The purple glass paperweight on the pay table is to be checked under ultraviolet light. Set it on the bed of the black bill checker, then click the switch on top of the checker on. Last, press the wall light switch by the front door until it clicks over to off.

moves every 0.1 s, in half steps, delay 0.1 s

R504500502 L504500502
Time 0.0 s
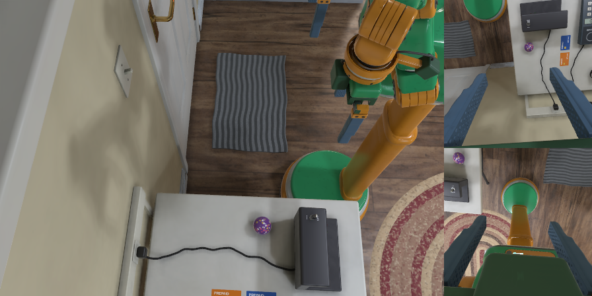C566 R548668399500600499505501600080e574634435 L553660338500600499495499400080e578627374

R503500516 L488512507502516502500
R504500538 L463532514506538504500
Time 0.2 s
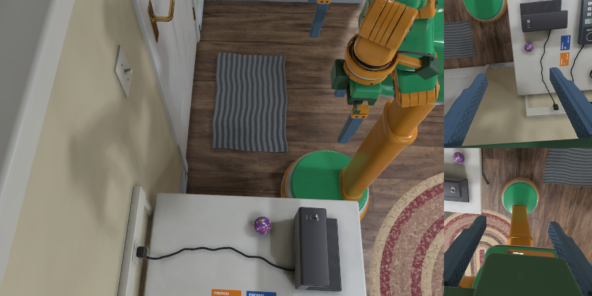C566 R548668399501600500505500600080e574634435 L553660338500600499494499400080e578627374

R505500558 L443548521510558507500
R506500570 L430556524511570511500
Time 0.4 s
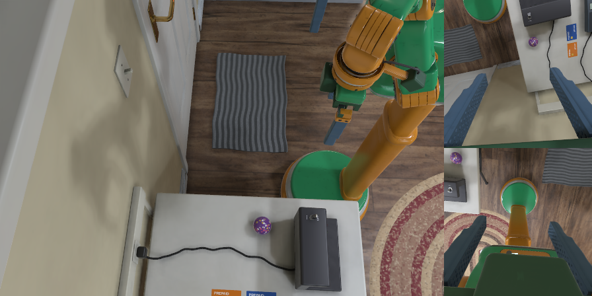C566 R548668403500600499505501600080e575632440 L548665339499600502477502403080e577627374

R506500566 L426562524511576513500e481506481
R507500552 L428564524511576513500e479506475
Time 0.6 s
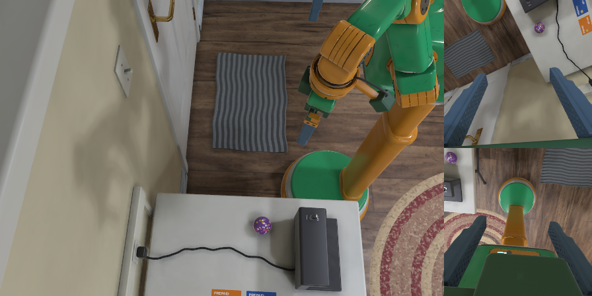C566 R548668411500600499505501600080e575629448 L540671342497600508451505413080e574628373

R506500530 L432568524511576517500e471512480
R505500512 L432574526513576523500e463520490
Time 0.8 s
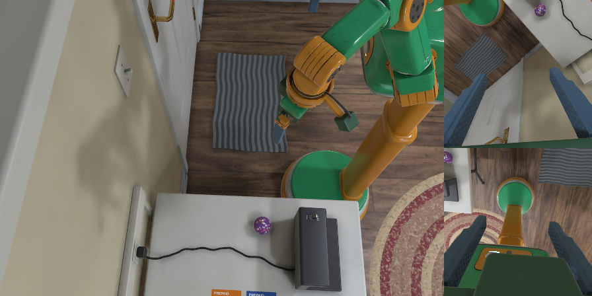C566 R548668416500600498505501600080e576628454 L532678344497599513428507431080e572629370

L434580526513574525500e456528493
L438586528512572527500e452536493
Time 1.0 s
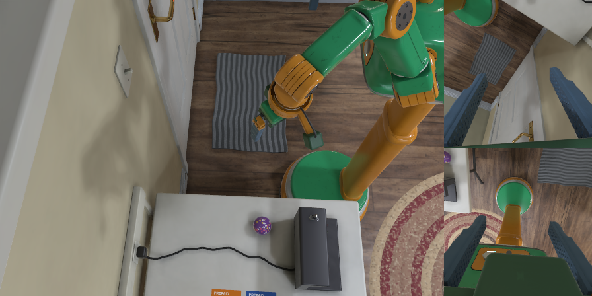C566 R549668417500600499505501600080e577628455 L527685346495598518415505447080e568631369

L442588529510570529500e452540493
L446592527508568533500e452546495
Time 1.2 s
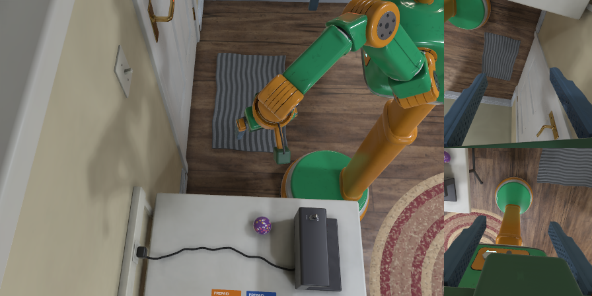C566 R548668416500600499505501600080e577628455 L518696350492596526402498479080e563635368

L453596523508564537500e452550497
L459598520506562538500e454558497
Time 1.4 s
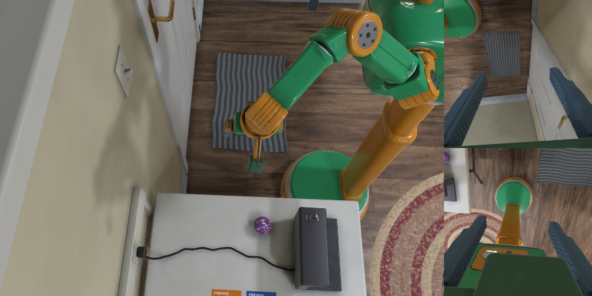C566 R548668416500600499505501600080e577628455 L512707353489594532401487503080e557640367

L465600514502558538500e456564499
L471604508498554540500e460570500
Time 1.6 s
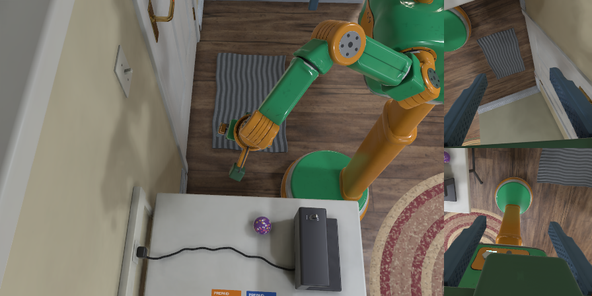C566 R548668417500600499505501600080e577628455 L508717355485591538407474525080e552646367

L480608501494550542500e466574502
L488608493488546541500e472576500
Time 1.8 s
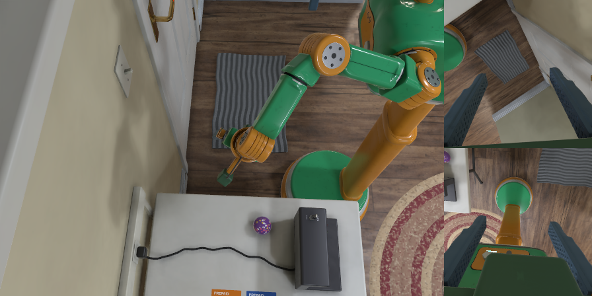C566 R548668416500600499505501600080e577628455 L505729356480589541418462543080e548653366

L499608486484544537500e478578499
L507606480480542535500e484584501
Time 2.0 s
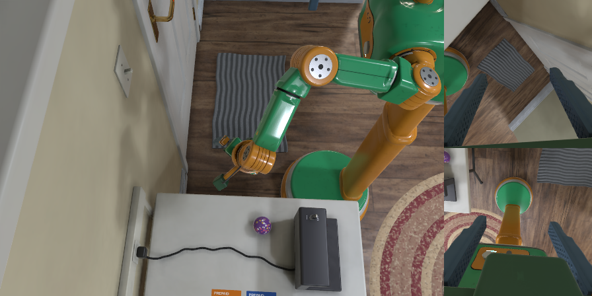C566 R548668416500600499505501600080e577628455 L503738355476588542429455554080e545661366

L520604471474538533500e490580501
L530602462468536528500e498576502
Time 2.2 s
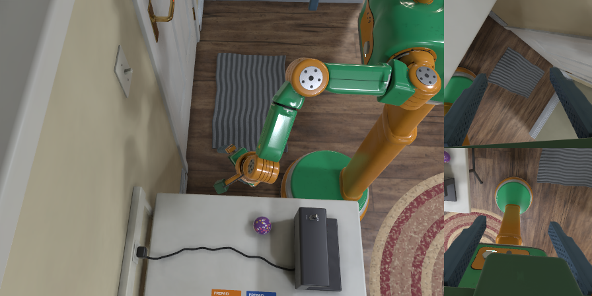C566 R548668416500600499505501600080e577628455 L504752352471587540449450570080e543670366

L539598456467532524500e504578504
L547594453465532520500
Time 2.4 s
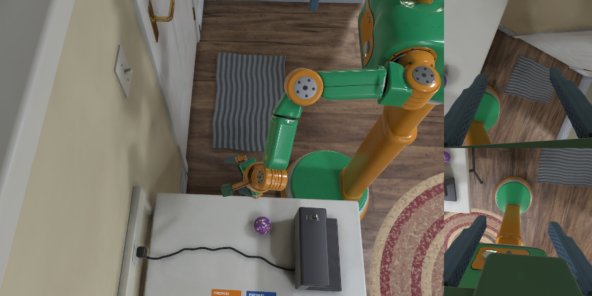C566 R548668416500600499505501600080e577628455 L507763348467588535463454581080e542678365

L557586449463530514500
L565576448461528508500
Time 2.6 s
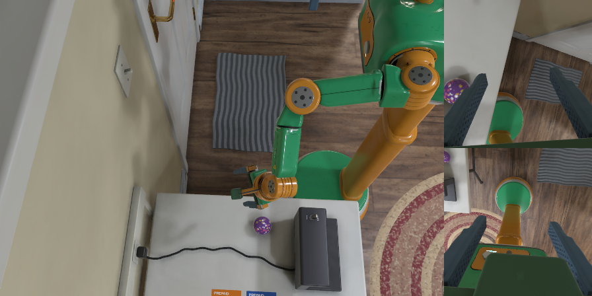C566 R548668416500600499505501600080e577628455 L512773343464589528477462590080e543687365

L573572444460528502500
L577566442460528500500
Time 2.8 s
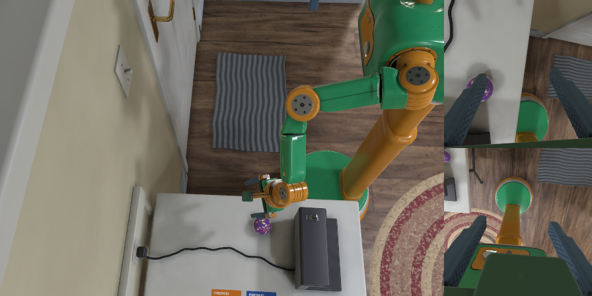C566 R548668416501600499505501600080e577628455 L519782337464591519487475596080e545693365

L569556448464524500500
L559546457470520498500
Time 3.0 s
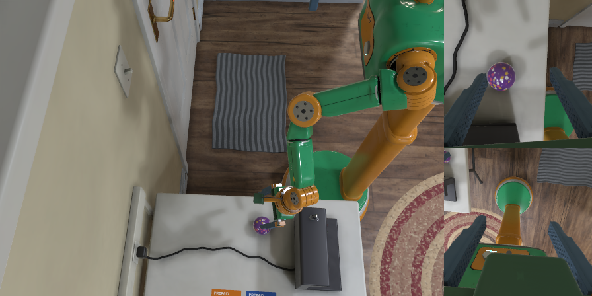C566 R548668416501600499505501600080e577628455 L527789331465593510497488599080e547700365

L538530474480512499500
L517512489490506499500
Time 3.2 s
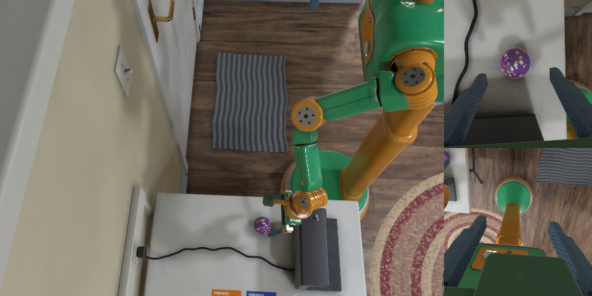C566 R549668416501600499505501600080e577628455 L532793327466594504504498600080e550705365

hold
hold
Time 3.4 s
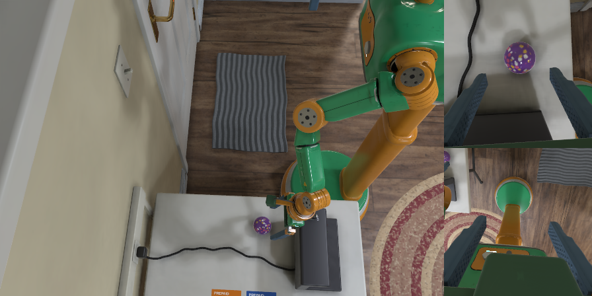C566 R549668416501600499505501600080e576628455 L533794326465594502505500600080e551707365

hold
hold
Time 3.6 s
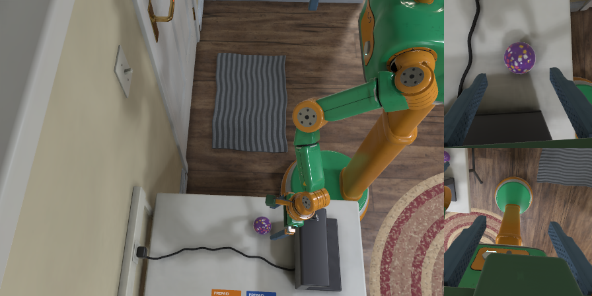C566 R548668416501600499505501600080e576628455 L533794326466594502505500600080e551707365

R506500502
R508500504 L504498504
hold
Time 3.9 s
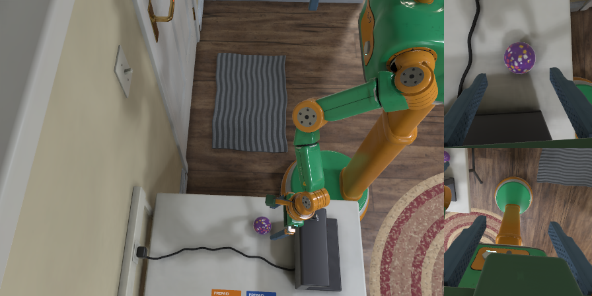C566 R549668416501600500505500600080e577628455 L533794326466594502505500600080e551707365

hold
hold
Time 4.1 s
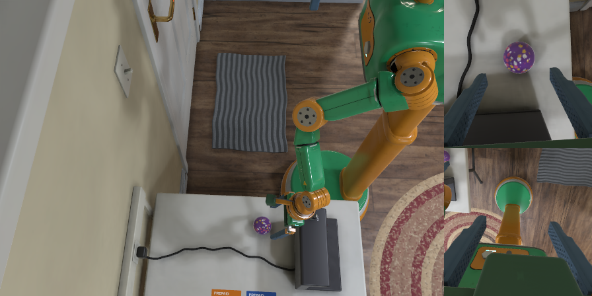C566 R549668417500600499505501600080e577628456 L533794326466594502505500600080e551707365

hold
L490526501
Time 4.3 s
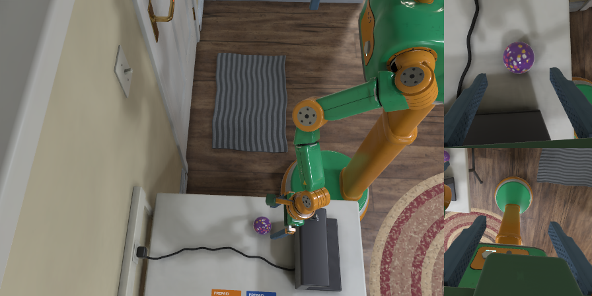C566 R549668417500600499505501600080e577628456 L533794326466594502505500600080e551707365

L476550503
L474556502500498500500
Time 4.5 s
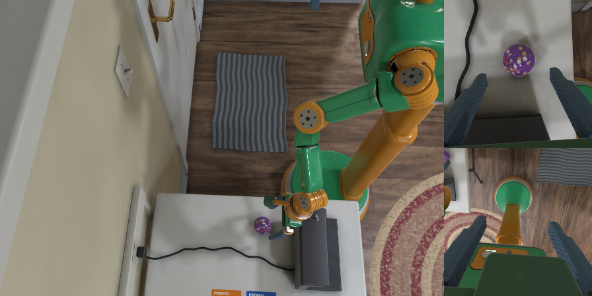C566 R549668417501600499505501600080e577628455 L532796326466594502505500600080e552708365

L476552501
L482544501
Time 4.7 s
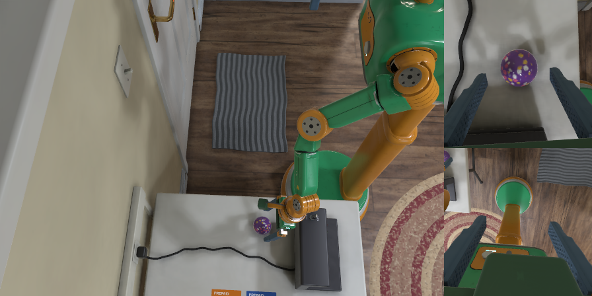C566 R549668417500600499505501600080e577628456 L528804327466594502504499600080e554711362

L488534501
L494516502
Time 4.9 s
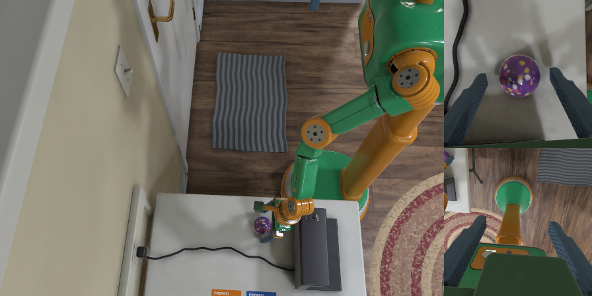C566 R549668417500600499505501600080e577628456 L527808327466594502504499600080e557714358

hold
hold
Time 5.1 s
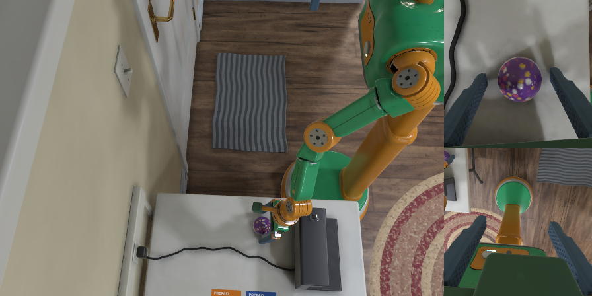C566 R549668417500600499505501600080e577628456 L526810327466594502504499600080e559715357

L502500502498500500460
L502500502498500500460
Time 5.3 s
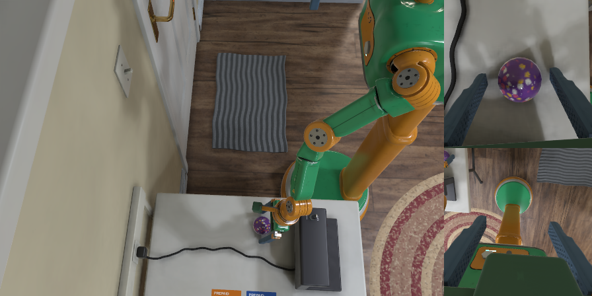C566 R549668417500600499505501600080e577628456 L526810327466594502504500600080e559715357

L502500502500500500460
L502500502500500500460
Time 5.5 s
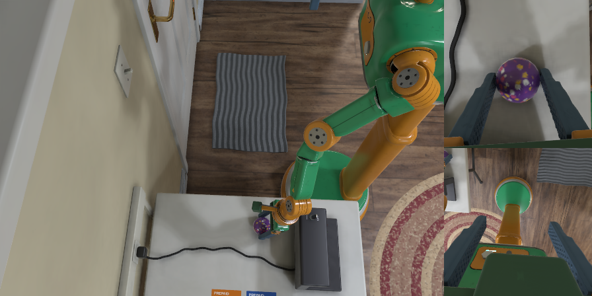C566 R549668417501600499505501600080e577628456 L526810327466594501504500600055e559715357

L502500502500500500490
L502500502500500500490
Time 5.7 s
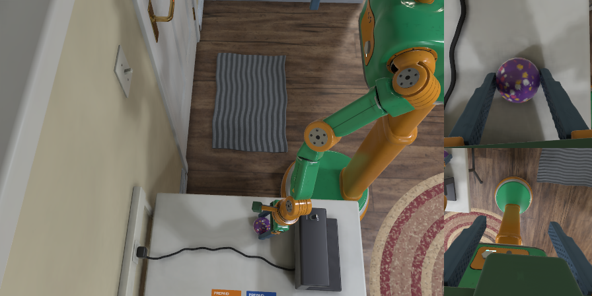C566 R549668417500600499505501600080e577628456 L526810327466594501504500600055e559715357

L502500502500500500490
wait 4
L504466500
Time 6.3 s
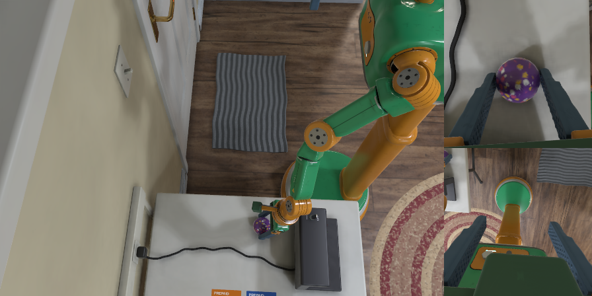C566 R549668417501600499505500600080e577628455 L526810327466594501504500600055e559715357

L510428501e456454535
L518402499e450440537
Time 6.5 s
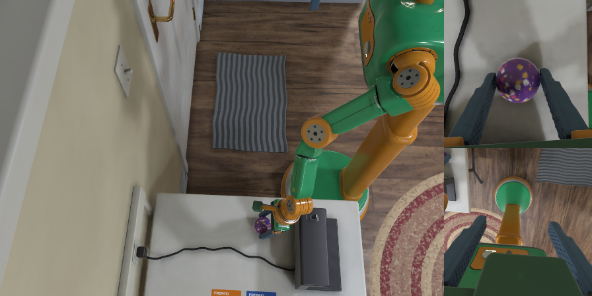C566 R549668416501600500505500600080e577628455 L526805326466594501504500600055e557714359

L528396496502500500500
L537394492
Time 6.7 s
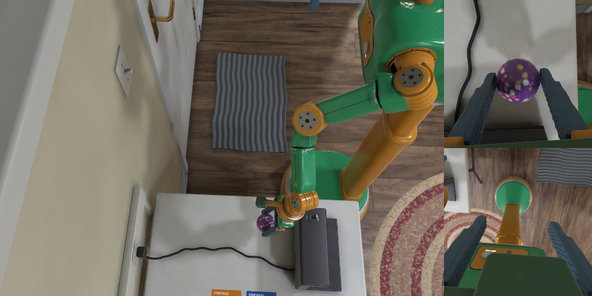C566 R549668417501600500505500600080e577628456 L528795326466594501504501600055e551707363

L541398488
L551408483
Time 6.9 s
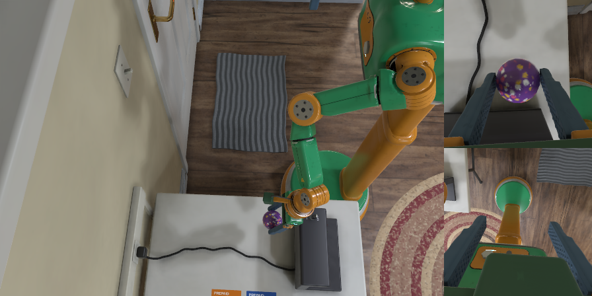C566 R549668417501600500505500600080e577628455 L532783324466594501504500600055e548702366

L565422478e487470477
L584454471
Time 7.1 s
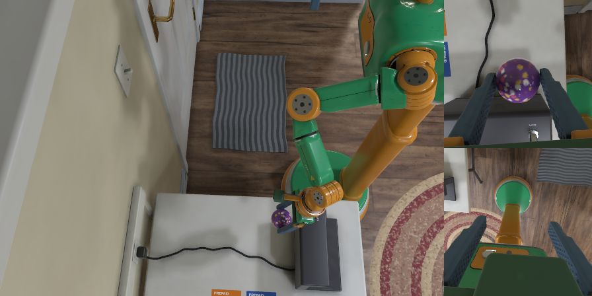C566 R549668417501600500505500600080e577628455 L538774322466594501504500600055e546698366

L600482466
L606498462500502498500
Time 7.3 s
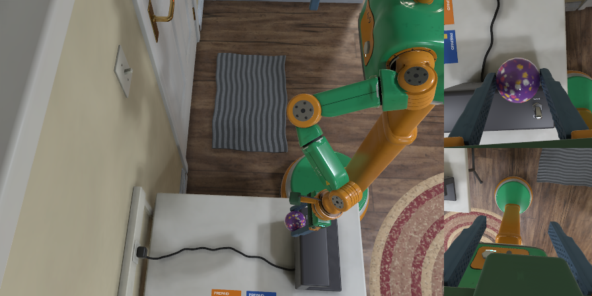C566 R549668417501600499505500600080e577628455 L544770320465594501504500600055e546697362

L610502462
L610502462
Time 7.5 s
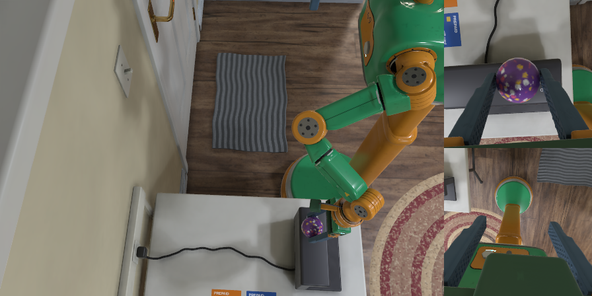C566 R549668417501600499505501600080e577628455 L555770315465594502505500600055e549701354

L606506464
L592530467498500498500
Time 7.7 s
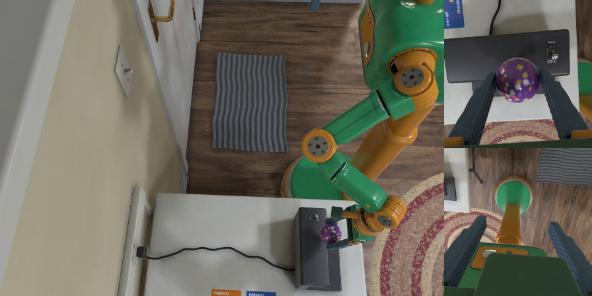C566 R549668416501600499505501600080e577628456 L569771310465594502505499600055e554706346

L574558474
L543584484
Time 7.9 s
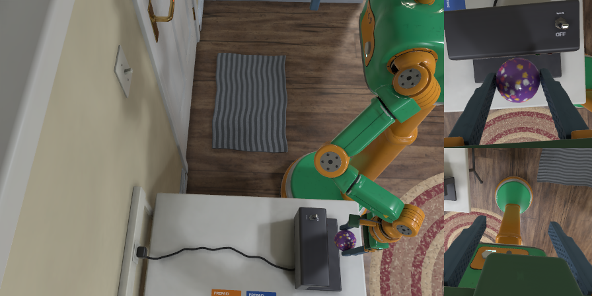C566 R549668417501600499505501600080e577628456 L578775307465594503505499600055e560710339

L518596495
L506586500
